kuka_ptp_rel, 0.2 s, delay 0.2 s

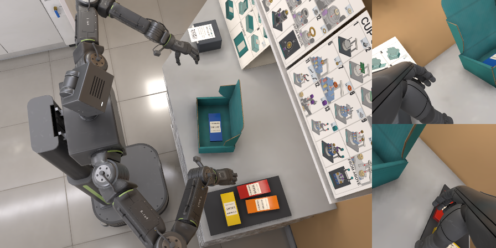R joints 109 68 -130 129 41 -56 80, 460 -249 85, 0 -1 -100, 100 -1 0, 67, tips 13 0 105, 17 79 105, 3 79 105, -11 79 102, -23 80 90. L joints 50 89 -65 129 62 -26 39, 451 269 130, 17 -32 -93, -93 27 -26, 67, tips 13 0 105, 17 -79 105, 4 -79 105, -11 -79 102, -23 -79 90. Torso joints 766. Base. Camera 259 -519 1534, 8 34 -94, 97 -24 -1

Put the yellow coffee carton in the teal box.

R: PTP_REL {A1 -0.06, A2 -0.61, A3 0.18, A4 0.12, A5 0.01, A6 -0.51, A7 0.51}
R: GRIP(66.4)
L: PTP_REL {A1 -0.14, A2 0.29, A3 -0.16, A4 -0.42, A5 1.04, A6 0.70, A7 -1.10}
L: GRIP(66.6)
SET_base({forward 4.5, left -39.5, turn_left -0.32})
